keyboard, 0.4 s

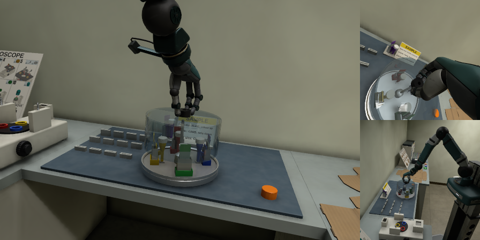R 18 145 637, -1 100 0, 62 0 78, 26, tips 16 28 123, 21 69 125, 4 70 125. Base. Camera 313, 2 26 97, 100 -7 0

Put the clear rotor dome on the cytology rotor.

> a2 f7 s2 x15 middle 1 0 -1
